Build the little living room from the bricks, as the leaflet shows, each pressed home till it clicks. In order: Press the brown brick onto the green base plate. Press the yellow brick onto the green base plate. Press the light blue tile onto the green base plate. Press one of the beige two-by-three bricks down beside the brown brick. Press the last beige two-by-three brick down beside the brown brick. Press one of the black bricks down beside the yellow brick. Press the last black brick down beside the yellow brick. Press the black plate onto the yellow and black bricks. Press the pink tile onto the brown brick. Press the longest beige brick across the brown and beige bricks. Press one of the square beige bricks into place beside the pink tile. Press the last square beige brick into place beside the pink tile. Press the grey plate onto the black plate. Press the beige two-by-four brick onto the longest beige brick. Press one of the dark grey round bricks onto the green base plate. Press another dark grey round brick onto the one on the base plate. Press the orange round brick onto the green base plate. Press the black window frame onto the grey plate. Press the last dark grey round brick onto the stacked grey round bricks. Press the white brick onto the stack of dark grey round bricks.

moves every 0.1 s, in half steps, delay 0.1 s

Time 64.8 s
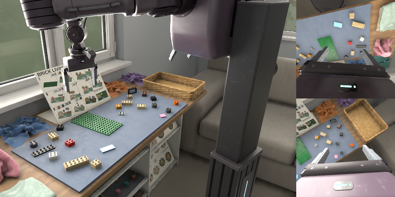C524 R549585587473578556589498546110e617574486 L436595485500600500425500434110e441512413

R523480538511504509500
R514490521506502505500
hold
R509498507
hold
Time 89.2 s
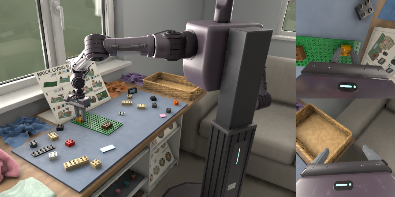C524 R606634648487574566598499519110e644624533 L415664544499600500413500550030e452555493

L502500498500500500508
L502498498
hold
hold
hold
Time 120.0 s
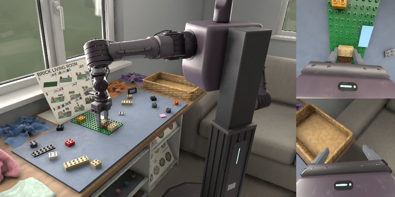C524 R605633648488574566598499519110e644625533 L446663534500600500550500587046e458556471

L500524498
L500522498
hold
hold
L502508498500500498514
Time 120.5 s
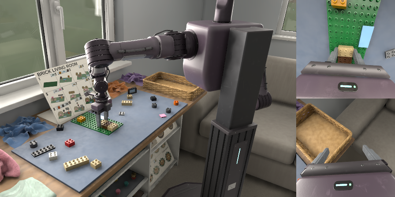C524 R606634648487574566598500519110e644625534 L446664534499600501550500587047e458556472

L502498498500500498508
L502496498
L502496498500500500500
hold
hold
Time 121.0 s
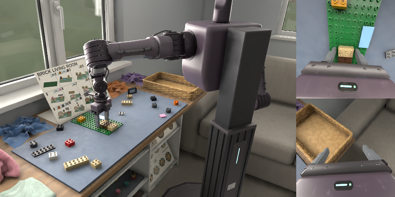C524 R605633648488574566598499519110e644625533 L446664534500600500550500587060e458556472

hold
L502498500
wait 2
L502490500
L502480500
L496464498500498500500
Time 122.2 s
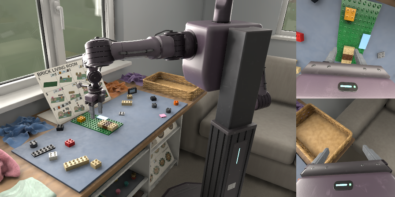C524 R605633648488574566598499519110e644625533 L434649531500600501536499593049e460554468

L379502479500454500500
L381526479500454500500
L392538478500458502500
L407540481500464502500
L435534486500474502500
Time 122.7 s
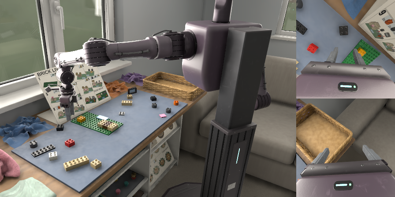C524 R605633648488574566598499519110e643625533 L402654525501600501494499600049e454558483

L461526492500486502500e494510548
L482516496498494504500e495506530
L494504499
L502502498
L502500498502500500500
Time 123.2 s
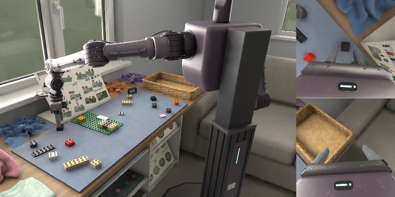C524 R605634648488574566598499519110e643625533 L394659524500600500484500599049e453560489

hold
hold
L502506498498502500500
L500514496
L500522498500502500500
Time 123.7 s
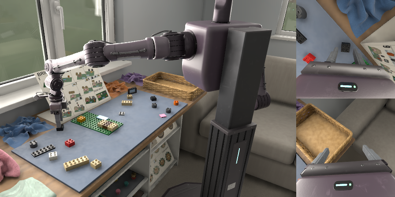C524 R605633648488574566598499519110e643625533 L394661524500600500485500599049e453561491

L500522498500502502460
L502516498500502502460
L504508498500500500460
L502502500
hold
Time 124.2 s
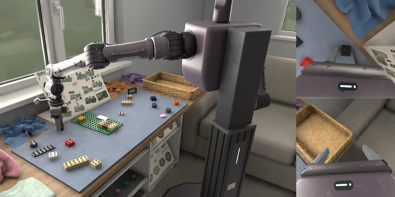C524 R605633648488574566598499519110e643625533 L394666524500600500486500599048e453563492

L502498498500500500460
L504498498500500500469
hold
hold
L502498498
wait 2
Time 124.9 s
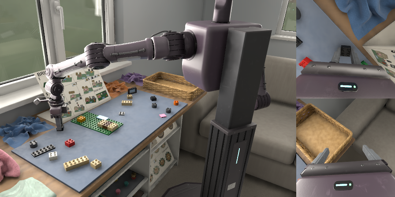C524 R605634648488574566598499519110e643625533 L394666524500600500486500599030e453563493

L508490501500504500500
L516480505500510500500
L537462517500522502500
L559448532500536500500
L579444540502548500500
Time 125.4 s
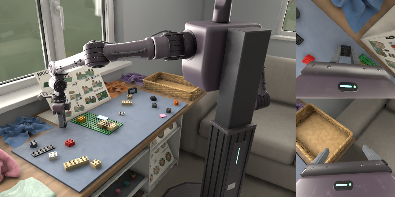C524 R605633648488574566598499519110e643625533 L401659528500600500502500600030e454559485

L590450547500556500500
L586474544500554498500
L575502539500546498500
L556524527500534498500
L535534517500522500500
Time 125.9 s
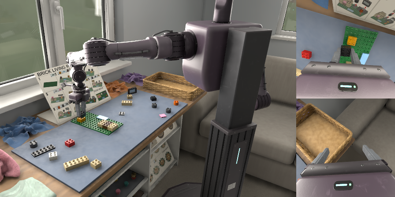C524 R605634648488574566598499519110e644625533 L421655538500600500546500589030e455557479

L517532508500510500500
L508524503
L504514500
L502506498
hold
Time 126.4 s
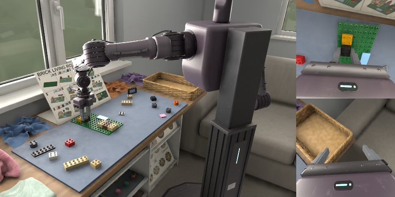C524 R605633648488574566598499519110e643625533 L423661540500600500550500587030e455558482

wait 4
L500504502
L497510506
L498510504
L500506502
L500502498
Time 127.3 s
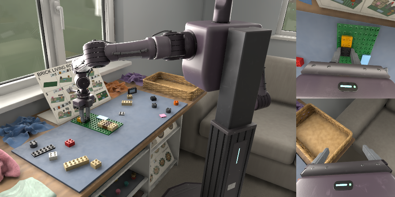C524 R605634648488574566598499519110e643625533 L422663541500600500550500587030e454559483

L500500496
L502500500
L504500504500500500500
L504502502
L502504498
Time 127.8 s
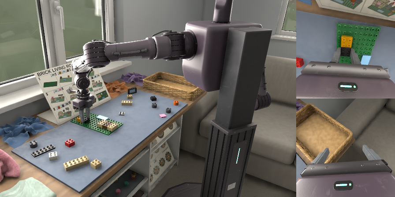C524 R605633648488574566598499519110e644625533 L422663541500600500550500587030e454559484

L502512498
L502520498
L502518498
hold
hold
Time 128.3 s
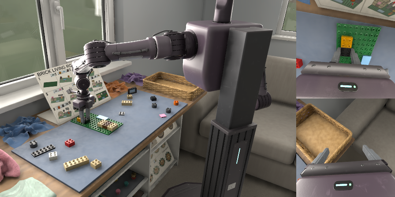C524 R606634648487574566598499519110e644625533 L422664541500600500549500587030e454560484

L502506498500500500515
L502500498500500500508
L504498498
hold
hold
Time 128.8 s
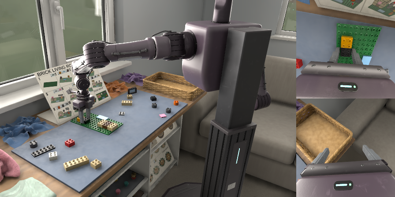C524 R605633648488574566598499519110e644625533 L422665541500600500550500587038e454560484

hold
hold
hold
L500492500
L502484500
L504470500
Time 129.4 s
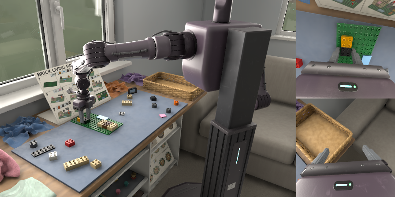C524 R605633648488574566598499519110e643625533 L422663541500600500550500587038e454559483

L506460501500502500510
L519460514500504500500
L536468527500506500500
L562480550500512500500
L582490570500518500500e490500539
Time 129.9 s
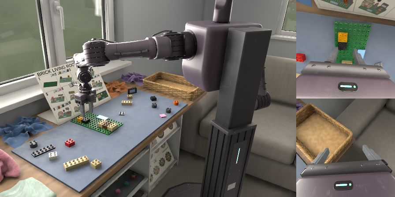C524 R605633648488574566598499519110e643625533 L428655545500600500553500585048e454558483

L597496581500522500500e488502559
L600498586500522500500
L606500586500522500500
L604500586500522500500
L604498586500524500500
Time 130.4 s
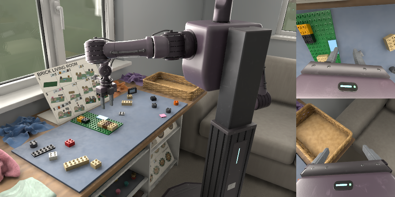C524 R605634648488574566598499519110e644624533 L454654568500600500569500572048e452560502

L604498588500524500500e511512601
L604498586500522500500e520504610
L602496588500522500500e529492615
L604498586500522500500e539488614
L604498586500522500500e552486613
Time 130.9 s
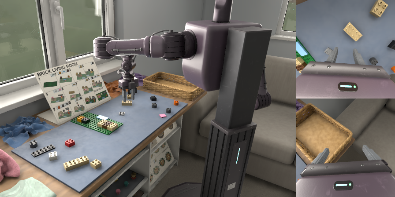C524 R605633648488574566598499519110e644624533 L482654593500600500583500556048e459561532

L603500584500522500500e562492608
L599502584502522500500
L591510575502520500500
L578516566502518500500
L554520545500512500500
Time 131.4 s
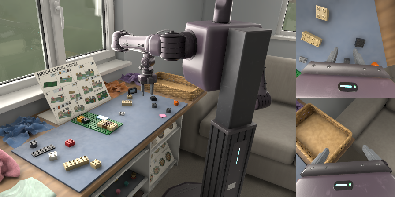C524 R606634649488574566598499519110e644625533 L509656616500600500593500538048e477561557

L534518525500508500500
L515510509
L504504502
hold
hold
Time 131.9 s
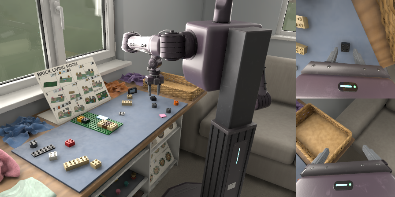C524 R606634648488574566598499519110e644625533 L515660621499600500594501533048e483563561

hold
hold
hold
L496498496
hold
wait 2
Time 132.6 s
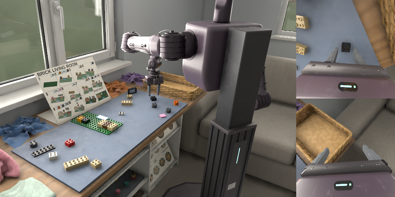C524 R606634648488574566598499519110e644625533 L515659621500600500594500533048e482563561

L498508496
L498518496500500498500
L498524496
L498524498502500500460
L498518498502500500460
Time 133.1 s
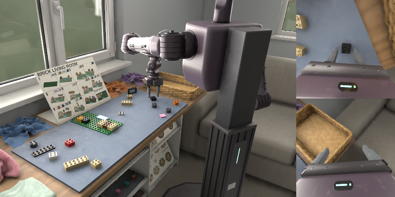C524 R606634648488574566598499519110e644625533 L514664621500600500594500533048e483566561

L500510498500500500460
hold
L500500496500500500464
hold
hold
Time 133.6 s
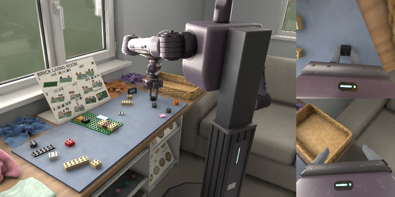C524 R606634648488574566598499519110e644625533 L514666621500600500594500533030e483567561

hold
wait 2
L494492495500494500500
L487482491500486500500
L468464477500468500500
L449450463500448500500
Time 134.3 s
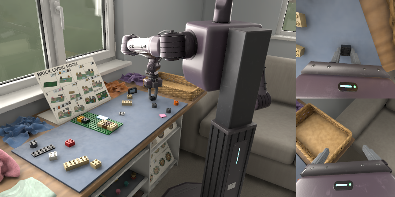C524 R606634649488574566598499519110e644625533 L512663619500600500591500541030e479565558

L428444451500428500500e439464446
L415446442500414500500e439448442
L411456437498408500500e446444437
L411472437498408500500e452466431
Re502502504 L411486437500406500500e458476430
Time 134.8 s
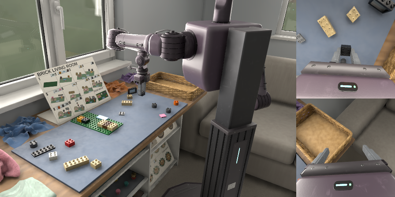C524 R605633648488574566598499519110e644624533 L491650605500600500539500592030e462554540

L411496437500406500500e463486428
L409496439500406500500
L409500437498406500500
L411500437498408500500
L411498439500408500500
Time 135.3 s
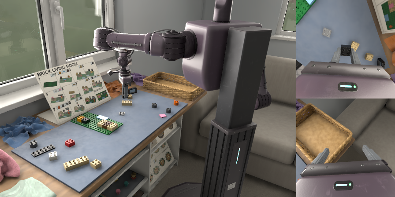C524 R605634648488574566598499519110e644624533 L466649588500600500452500588030e454554519

L411498439500406502500
L413498440500406502500e493500441
L411498439500406500500e497498447
L411498439500408500500
L413498438500408502500
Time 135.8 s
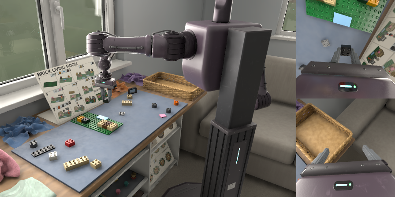C524 R605633648488574566598499519110e644625533 L441649572500600500401500517030e452555502

L413498438500408502500
L413500440500408500500
L415504442500408500500
L423514447500418502500
L436526454500430502500
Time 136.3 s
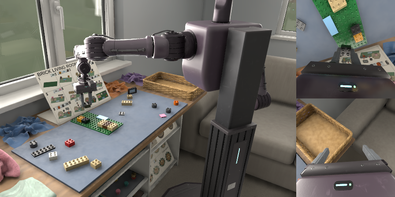C524 R605633648488574566598499519110e644625533 L416650555500600500424500435030e452557495

L455534468500450500500
L474536479500470500500e498508522
L489532491500486502500
L498522498500494502500
L502514498
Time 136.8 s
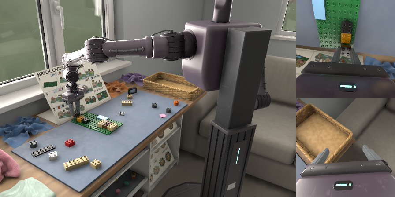C524 R605633648488574566598499519110e643625533 L407660549500600500450500413030e452560499

L502506498
hold
hold
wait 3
L506496503
hold
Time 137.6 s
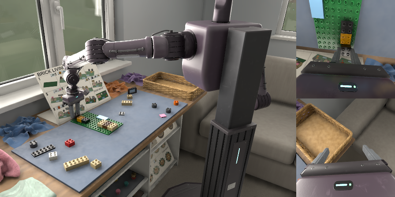C524 R605634648488574566598499519110e644625533 L407661549500600500451500413030e452560499

hold
hold
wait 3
L506502497
L511508495
L511508495
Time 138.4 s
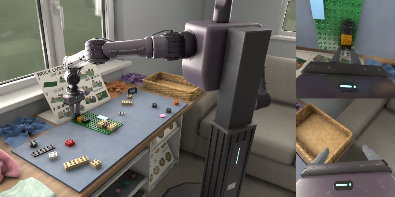C524 R605633648488574566598499519110e644625533 L408662549500600500451500413030e452560498

L506506497
L502502496
L502500496
L504498498
L506498503
L504500502
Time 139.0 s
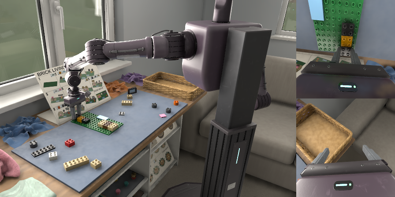C524 R605633648488574566598499519110e644624533 L409663548500600500451500413030e452561498

L502504500
L500510498
L500518498
L500518498
hold
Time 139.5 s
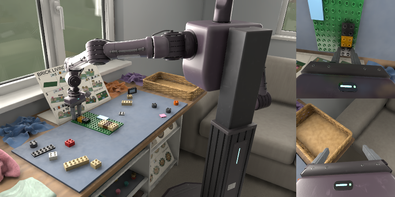C524 R606633648488574566598499519110e644624533 L409664548500600500451500413031e452561499

hold
L502504498500502500515
L502498498500502500508
L502496498
hold
